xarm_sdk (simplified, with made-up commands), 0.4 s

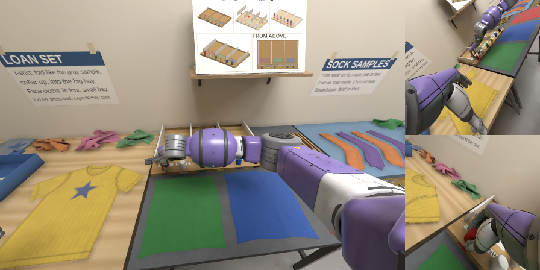R 602 -80 42, 8 12 -99, 100 -4 7, 21, tips 14 27 124, 24 64 125, 7 64 125, -10 43 55. L 400 300 202, 0 0 -100, -64 77 0, 96, tips 15 12 123, 21 -106 124, 4 -106 125, -13 -107 122. Base. Head -28 36. Camera 174 -41 495, 71 -38 -59, -47 -88 0
right.set_servo_cartesian([601.8, -80.1, 41.8, 175.9, -7.1, 88.1])
right.set_gripper_position(187)
right.move_thumb(14.3, 27.4, 124.3)
right.move_index(24.3, 63.5, 125.4)
right.move_middle(6.8, 63.6, 124.8)
right.move_ring(-9.9, 43.2, 55.4)
left.set_servo_cartesian([399.9, 300.2, 202.4, -179.9, 0.0, -140.1])
left.set_gripper_position(850)
left.move_thumb(15.0, 12.0, 123.1)
left.move_index(21.1, -105.7, 124.2)
left.move_middle(4.0, -106.2, 125.3)
left.move_ring(-12.5, -106.9, 121.5)
base.move(0.0, 0.0, 0.0)
head.move(-27.9, 36.1)

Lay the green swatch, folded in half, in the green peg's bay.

right.set_servo_cartesian([601.9, -80.0, 41.8, 175.9, -7.1, 88.1])
right.set_gripper_position(337)
right.move_thumb(14.8, 20.4, 124.3)
right.move_index(24.3, 72.8, 125.4)
right.move_middle(6.8, 72.1, 124.8)
right.move_ring(-9.8, 39.9, 63.7)
left.set_servo_cartesian([399.8, 300.1, 202.3, -179.9, 0.0, -140.1])
base.move(0.1, -0.1, 0.0)
